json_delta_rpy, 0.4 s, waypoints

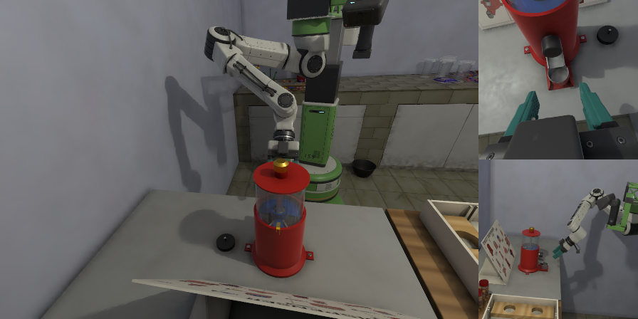R 769 51 123, 61 19 -77, 29 -96 0, 64. Base. Camera 1300 225 536, -73 -45 -51, -48 87 -7

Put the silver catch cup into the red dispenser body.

{"done": true}
